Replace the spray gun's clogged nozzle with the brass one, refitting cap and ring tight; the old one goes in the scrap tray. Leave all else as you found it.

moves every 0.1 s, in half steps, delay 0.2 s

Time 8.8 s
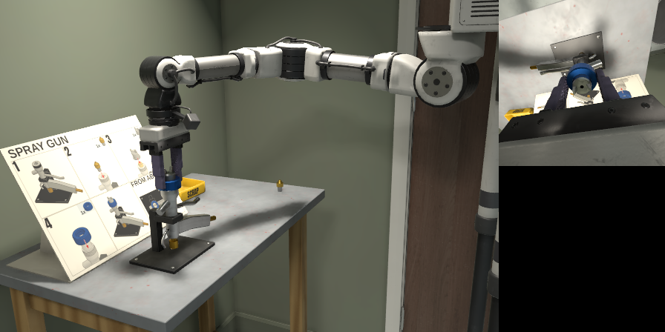C515 R456577509500600500471500404049e526520565

R500502500500394500510
R500504500500430500508
hold
hold
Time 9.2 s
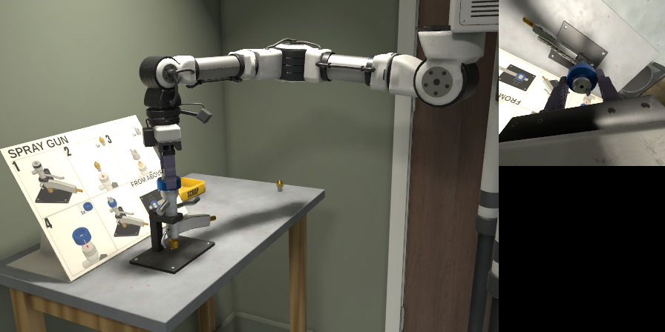C515 R456577509500600501539500408049e526520565

hold
hold
hold
hold
R500498500500546500500
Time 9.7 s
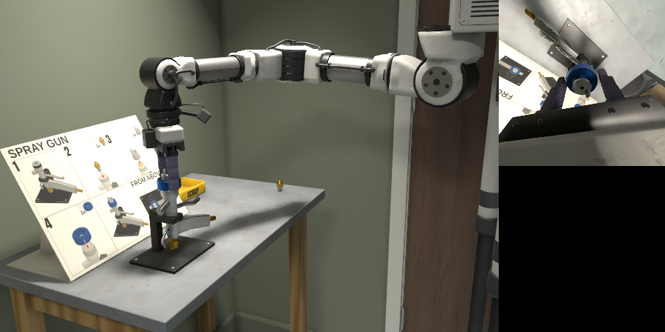C515 R456578509500600500541500409057e526521565

R500498500500592500500
R500500500500614500500e500500500
R500502500500614500500
R500500500500616500500
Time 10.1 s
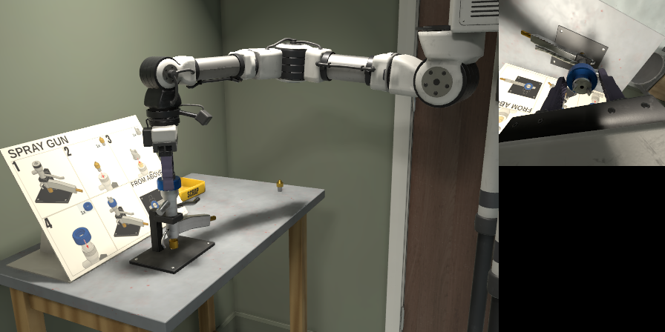C515 R456578509500600500491500400057e526520565

R500498500500616500500
R500500500500616500500
R500502500500616500500
R500500500500616500500
